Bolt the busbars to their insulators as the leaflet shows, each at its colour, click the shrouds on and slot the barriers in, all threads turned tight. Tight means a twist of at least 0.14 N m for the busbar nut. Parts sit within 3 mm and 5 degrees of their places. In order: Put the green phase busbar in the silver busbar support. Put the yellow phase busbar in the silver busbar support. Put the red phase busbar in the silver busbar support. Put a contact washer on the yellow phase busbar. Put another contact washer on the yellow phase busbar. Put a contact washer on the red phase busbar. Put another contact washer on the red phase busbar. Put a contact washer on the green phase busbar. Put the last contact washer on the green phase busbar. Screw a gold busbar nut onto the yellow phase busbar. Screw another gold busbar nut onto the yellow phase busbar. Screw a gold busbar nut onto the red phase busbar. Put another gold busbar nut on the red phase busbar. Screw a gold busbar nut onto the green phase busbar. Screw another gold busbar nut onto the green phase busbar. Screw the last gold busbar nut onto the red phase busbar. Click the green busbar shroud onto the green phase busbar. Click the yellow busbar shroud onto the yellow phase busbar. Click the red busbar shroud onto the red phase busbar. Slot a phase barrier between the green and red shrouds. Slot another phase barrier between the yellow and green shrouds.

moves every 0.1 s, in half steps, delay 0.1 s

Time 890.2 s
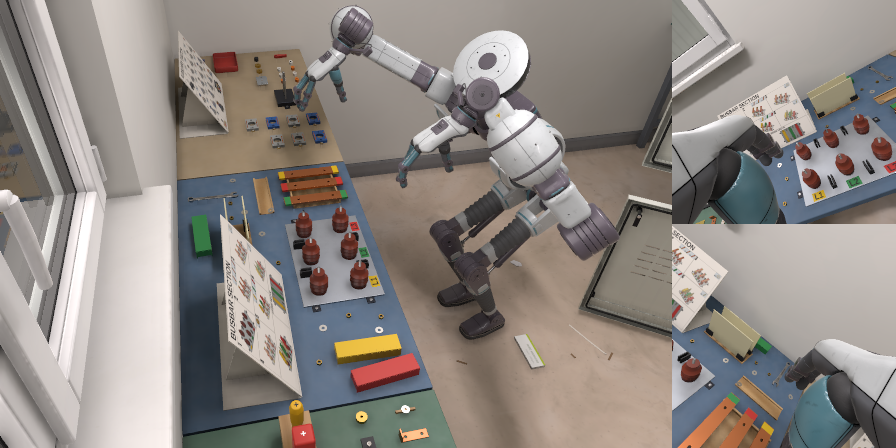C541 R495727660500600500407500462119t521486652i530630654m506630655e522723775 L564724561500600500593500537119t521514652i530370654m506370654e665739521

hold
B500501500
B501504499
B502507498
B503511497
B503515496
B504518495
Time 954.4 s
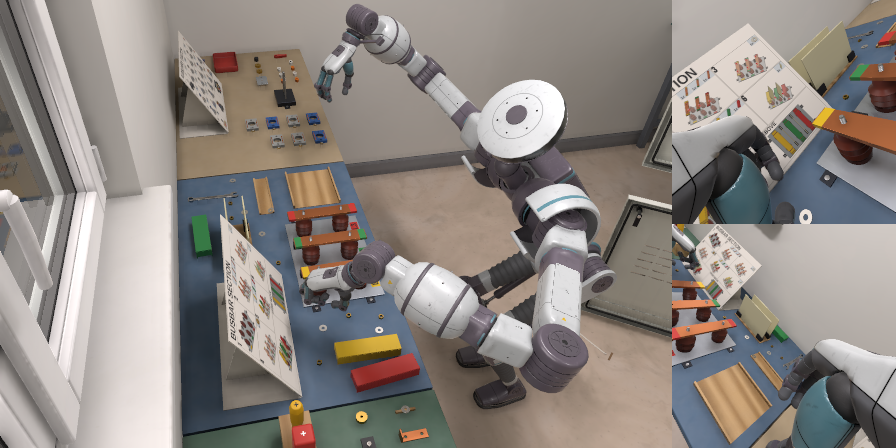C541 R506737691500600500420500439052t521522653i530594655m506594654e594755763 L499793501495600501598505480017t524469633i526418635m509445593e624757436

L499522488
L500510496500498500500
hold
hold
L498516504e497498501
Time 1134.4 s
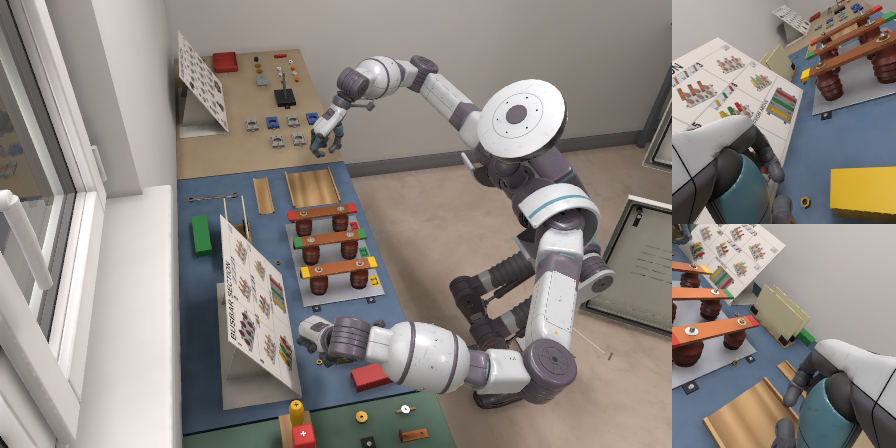C541 R498774657499600499419498441007t524539633i526578636m508554593e587753760 L494799469495600506567508426007t524461633i526422635m509446592e621769437

R486492567
R490494542503498499500
R494496520
R496500507
R499500502
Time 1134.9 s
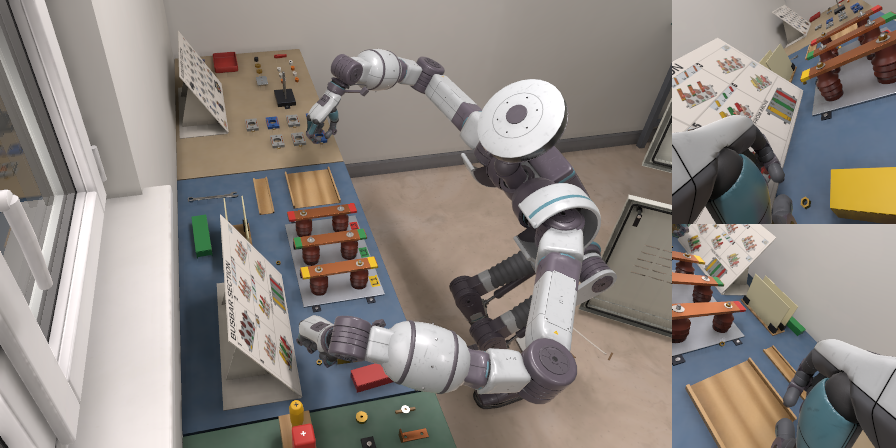C541 R494772673500600500421500439007t524539633i526578636m508554593e593756763 L494799469495600506567508426007t524461633i526422635m509446592e621769437

hold
hold
hold
L500516504500498500500
L502536510
L502554510500498500500
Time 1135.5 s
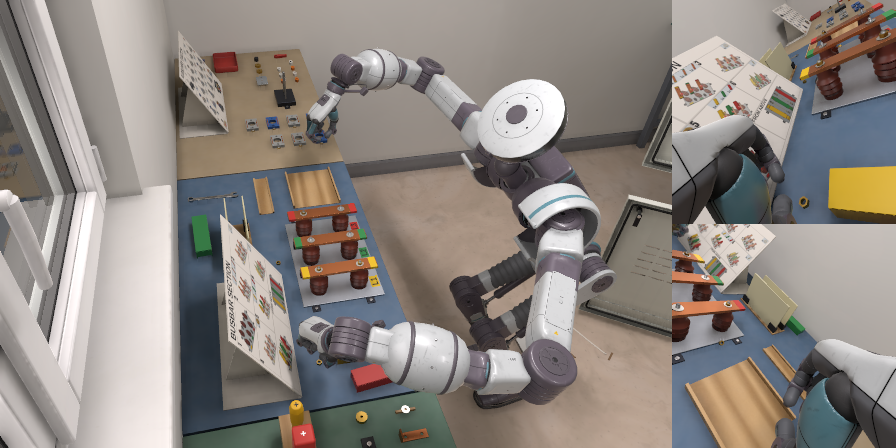C541 R494772673500600501421500439007t524539633i526578636m508554593e593756763 L494802470495600506568508427007t524461633i526422635m509446592e621770437

L503558508500496500500e513514496
Re504494502 L502546505e511508497
L501526503
L500514500
hold
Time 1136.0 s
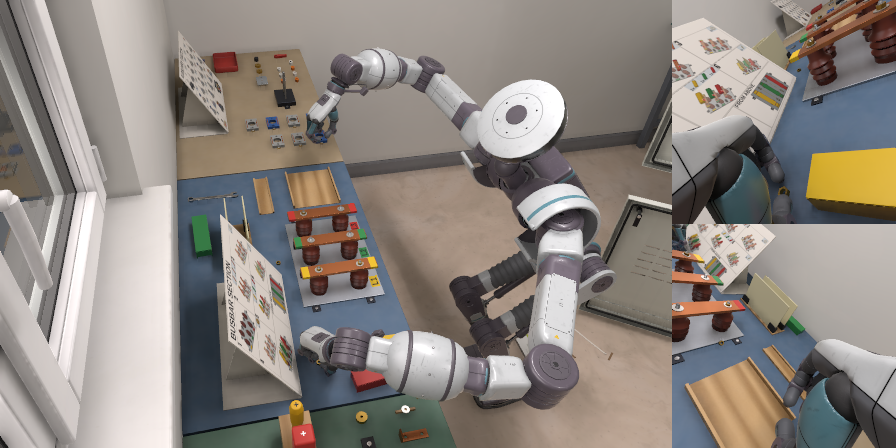C541 R494772673500600501421500439007t524539633i526578636m508554593e593755763 L495813472495600506569508428007t524461633i526422635m509446592e624773436

hold
L500498500t500498501i500502500
L500496500t500495501i501505500
L500496500t500495500i501505500
Lt500496500i501505500
Lt500497500i500505500
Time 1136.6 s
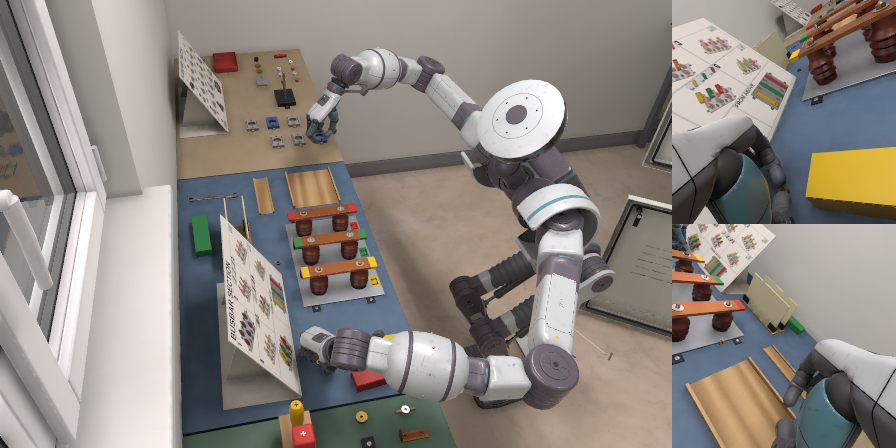C541 R494772673500600501421500439007t524539633i526578636m508554593e593755763 L495813472495600506569508428000t524457633i527427636m509446592e624773436

Lt500497500i500505500
Lt500500499i500502499
Lt501497497i501504497m500500497
Lt501494496i502507496m500501496
Lt501493496m500500496
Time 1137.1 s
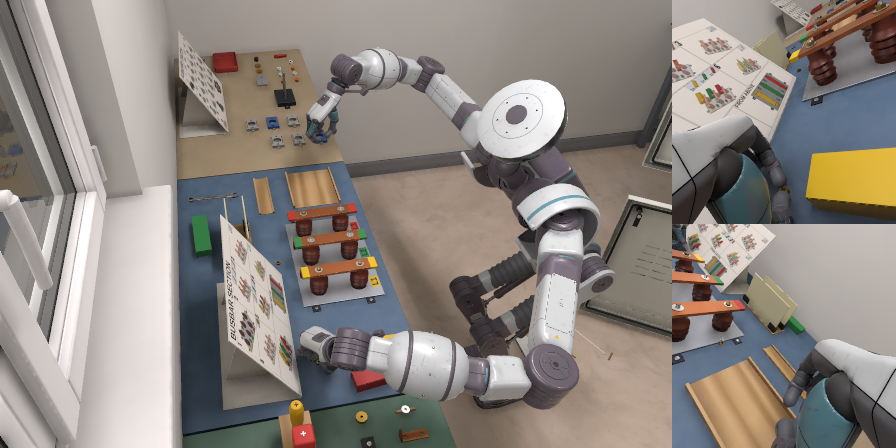C541 R494772673500600501421500439007t524539633i526578636m508554593e593755763 L495813472495600506569508428000t524457633i527429636m509445591e624773436

L500498500t500492496i501508496m500500496
L500494500m500500496
L500486500t501492497m500500496
L500478500m500500496
L499466506500496500500
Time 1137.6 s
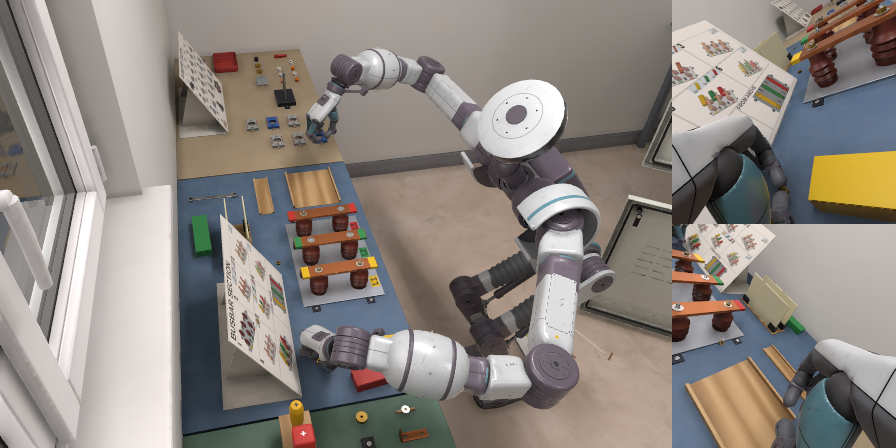C541 R494772673500600501421500439007t524539633i526578636m508554593e593755763 L495811472495600506569508428000t524457633i527429636m509446584e624773436

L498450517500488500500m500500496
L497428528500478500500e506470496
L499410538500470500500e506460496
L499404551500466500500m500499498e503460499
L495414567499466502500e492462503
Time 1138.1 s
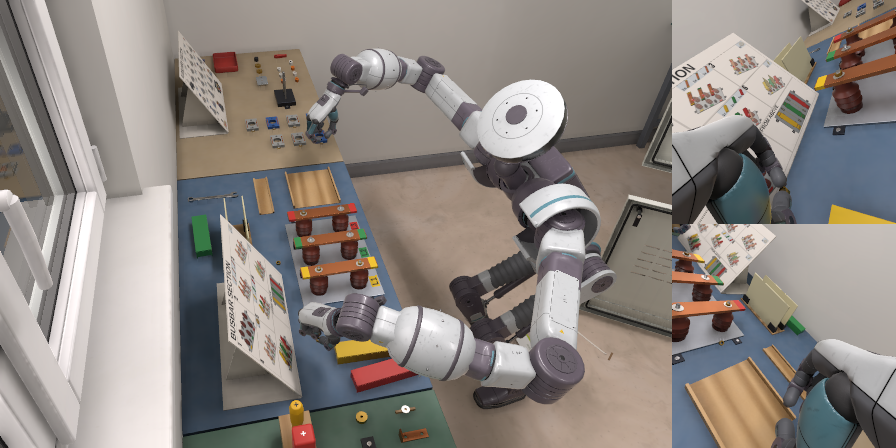C541 R494772673500600501421500439007t524539633i526578636m508554593e593755763 L494793478494600505581508442000t524457634i527429636m509446579e624767436

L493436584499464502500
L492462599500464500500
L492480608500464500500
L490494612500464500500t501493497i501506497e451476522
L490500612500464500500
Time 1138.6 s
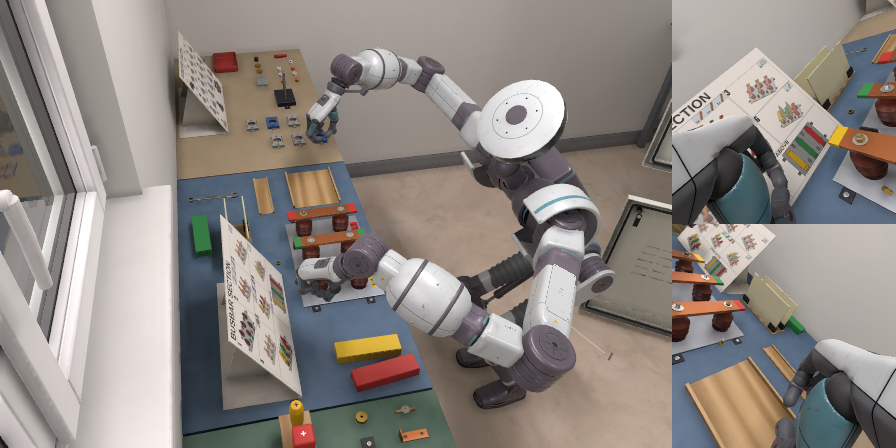C541 R494772673500600501421500439007t524539633i526578636m508554593e593755763 L492780503493600502596508472000t525451631i528435633m509445578e618759438

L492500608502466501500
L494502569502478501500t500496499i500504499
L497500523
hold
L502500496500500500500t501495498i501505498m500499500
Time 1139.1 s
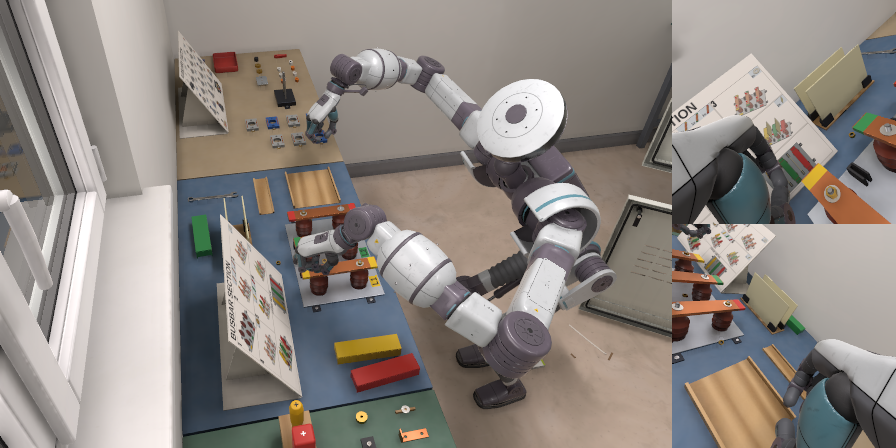C541 R494772673500600501421500439007t524539633i526578636m508554593e593755763 L491780522492600501599508491000t524451632i528435634m509445578e606755444

L501500498t500499500i500500501m500499498
Lt500501500i500499501m500500501
L495500504500502500500m500501503
L487500516500506500500t500503500i500496500m500501506
L475500530500514500500t500507501i499490501m500499508
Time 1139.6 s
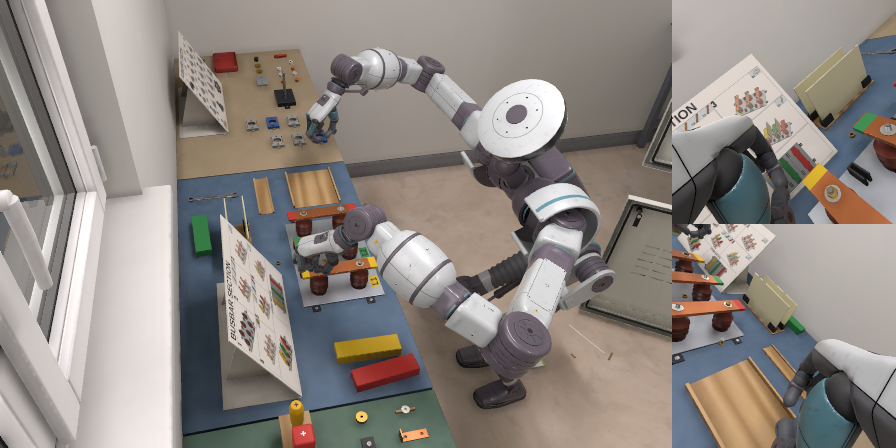C541 R494772673500600501421500439007t524539633i526578636m508554593e593755763 L490780522492600501599508490000t524453632i528434635m509445580e605755444

L463502546500524500500t500509501i498488501m499499509
L452504558500530500500i499492500m499500508
L448510566500534500500t500503500i499497500m500501506e442504538
L448516566500534500500m500500502e443504540
L449524564502534501500m500501501
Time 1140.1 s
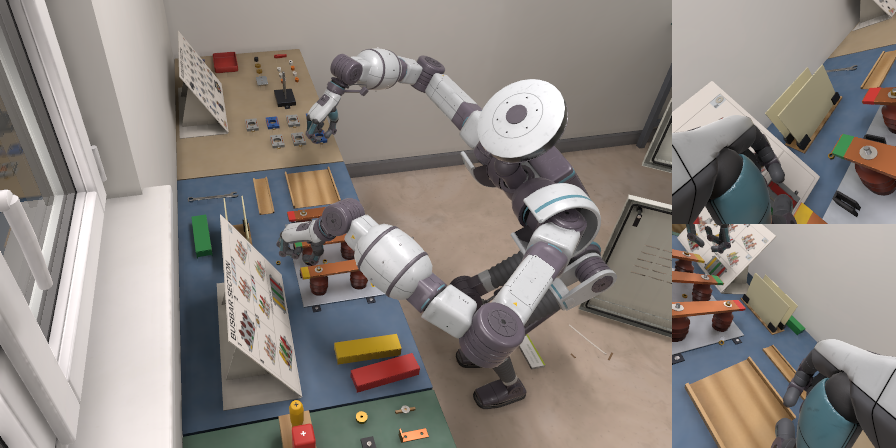C541 R494772673500600501421500439007t524539633i526578636m508554593e593755763 L479782537493600502594507466008t524461633i526422635m508445592e593757452

L450536562502536501500m500501501
L453544557500536500500
L456548554500534500500
L459550553501532503500e456530542
L463548546501530503500
